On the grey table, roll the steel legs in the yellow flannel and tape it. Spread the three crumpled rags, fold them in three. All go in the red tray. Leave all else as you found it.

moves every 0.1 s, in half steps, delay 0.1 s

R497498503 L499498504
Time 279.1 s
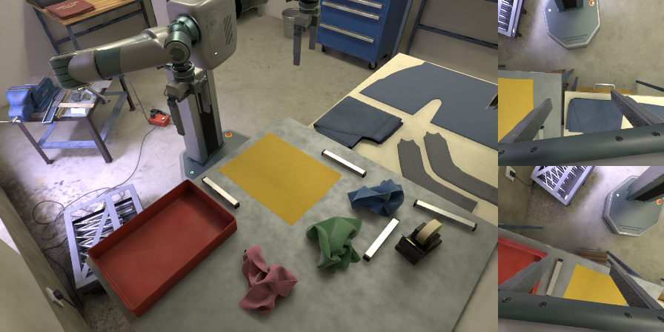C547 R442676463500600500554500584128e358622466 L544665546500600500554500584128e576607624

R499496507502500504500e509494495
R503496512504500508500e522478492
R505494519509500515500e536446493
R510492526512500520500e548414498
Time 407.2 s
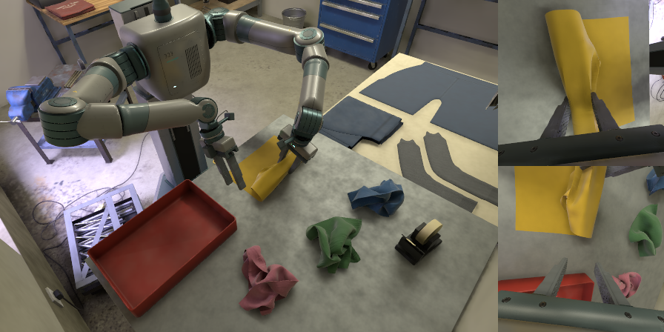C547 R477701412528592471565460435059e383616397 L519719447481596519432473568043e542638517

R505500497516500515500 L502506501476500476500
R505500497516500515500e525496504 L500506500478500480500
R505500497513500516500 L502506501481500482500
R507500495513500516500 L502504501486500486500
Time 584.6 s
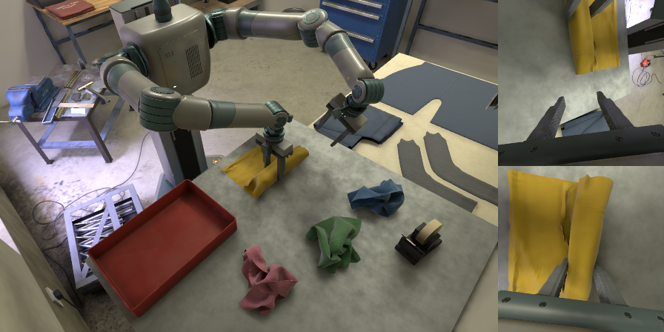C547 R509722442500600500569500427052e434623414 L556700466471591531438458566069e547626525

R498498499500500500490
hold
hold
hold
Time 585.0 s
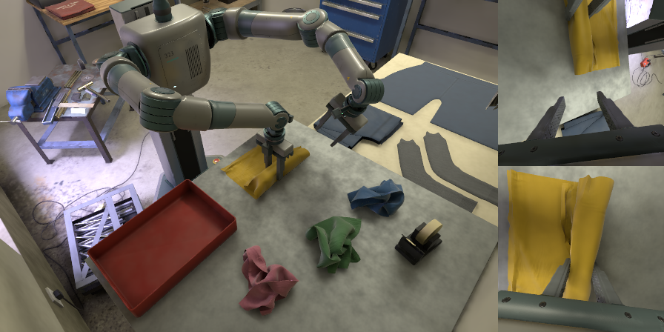C547 R509722442500600500569500427044e434623414 L556700466471591531438458566069e547626525

R499498502498500499490
R499498502498500499490
R499498502500500500490
hold
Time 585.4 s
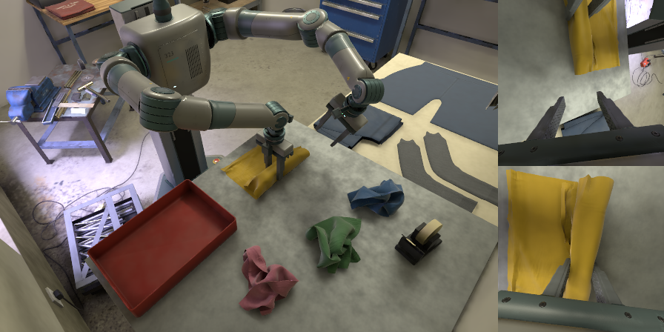C547 R509722442500600500569500427043e434623414 L556700466471591531438458566069e547626525

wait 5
R497496500
R497494500
R497492500
hold
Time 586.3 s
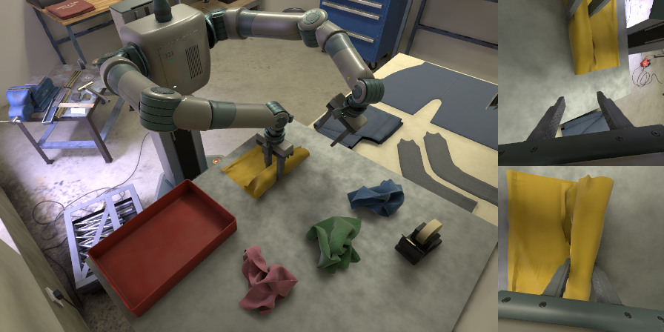C547 R509722441500600500569500427043e434623414 L556700466471591531438458566069e547626525

R499492502
R499492502
hold
hold
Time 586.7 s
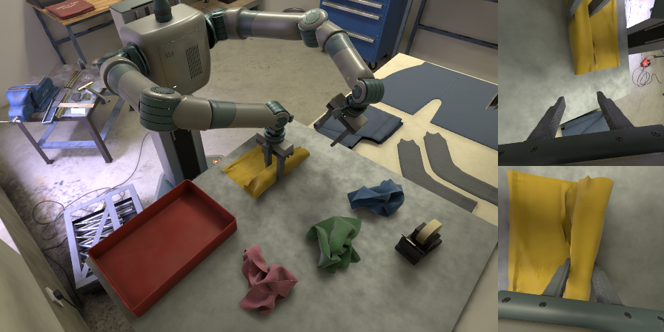C547 R509722441500600500569500427043e434623414 L556700466471591531438458566069e547626525

hold
hold
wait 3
R497492503492500494500 L492500501502500501500
R495490503486500486500 L487500500503500503500
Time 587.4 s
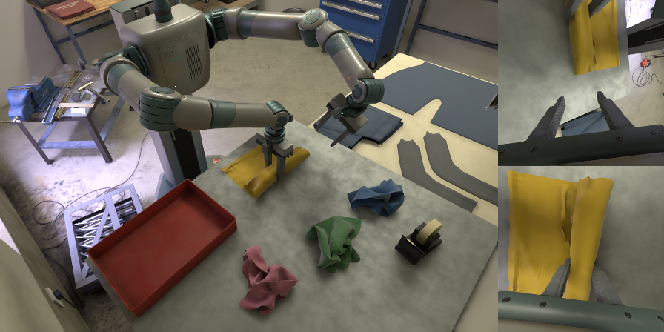C547 R509722441500600500569500427043e434623414 L556700466471591531438458566069e547626525

R493488505479500481500 L479500501506500505500
R493488505481500479500 L473500502508500509500
R493490505479500481500 L469502501510500510500
R496492505481500479500 L469502501510500510500
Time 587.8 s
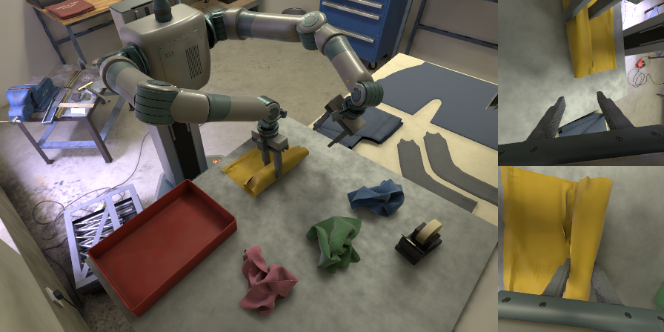C547 R508721442510599489568485428043e432618415 L553700466468588534439453564069e545627523

R496492505481500479500e503472512 L467502499509500508500
R495492503479500478500e506478512 L464500497
R495492503478500480500e510478516 L462500493503500503500
R493492505478500480500e511490512 L463498491
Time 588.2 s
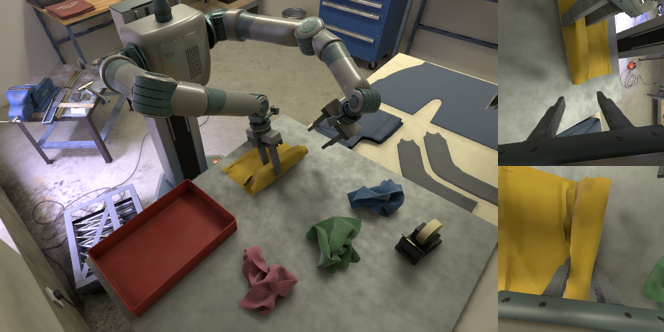C547 R508720442523594476565466431043e433612417 L547701465464585538441447562069e543630519

R495492506479500481500e511498509 L462498490
R493492505479500481500e514500511 L462498490
R495492503479500481500 L462498487
R493490505478500480500 L464500484
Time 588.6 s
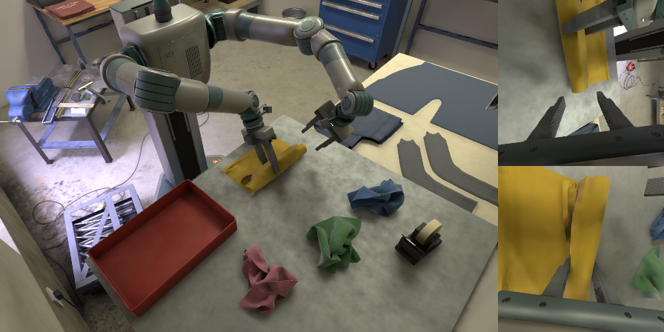C547 R507719443532588466561453436043e434612418 L542701463464585539442447562069e542629518

R493492505478500480500 L464500484
R493492505479500478500 L465502482
R495492506481500479500 L465502482
R495490506481500479500 L465502482
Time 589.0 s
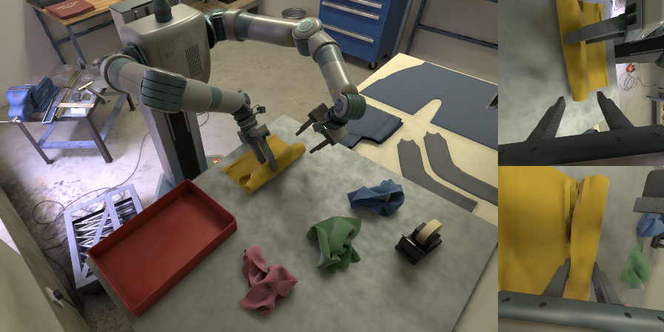C547 R507719443542579455555439443043e437613420 L537702460464585538442447562069e541629516

R495488506479500481500 L464502484e480502477
R493488505478500480500 L464502484
R495490506479500478500 L464502484
R495490506479500478500e534530522 L465500482
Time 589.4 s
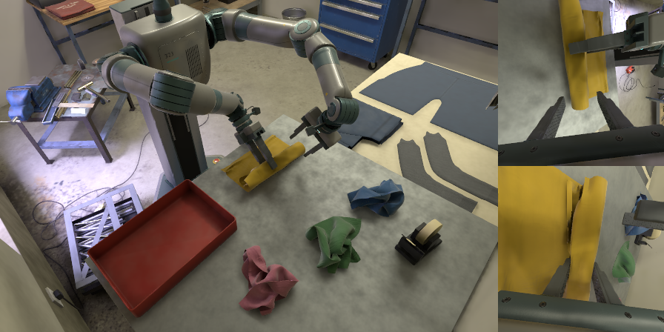C547 R506718444550568447547427451043e441616422 L531702457464585539442447562069e539629514

R493492505479502478500e535530523 L465502482
R495490506481500479500 L464502481
R495492503486500486500 L464502484
R497492503492500491500 L464500484
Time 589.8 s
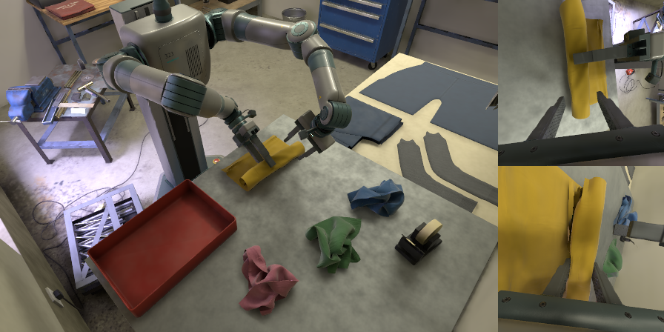C547 R506717445557555439538417460043e447621426 L526703454464585539442447562069e536629511

L464502484
L465502482
L468502485
L473502486
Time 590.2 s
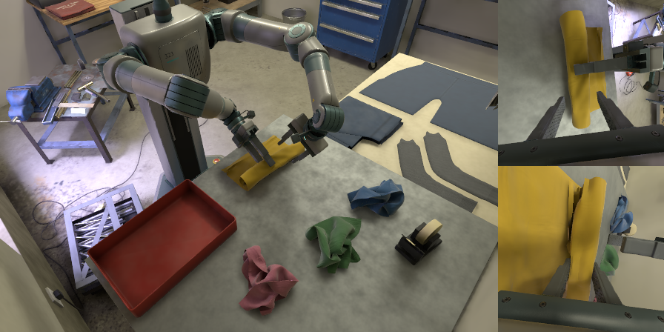C547 R505717445558553438536415462043e449623427 L520704450464585539442447562069e534630508

L478500490
L482500493
hold
L493498499
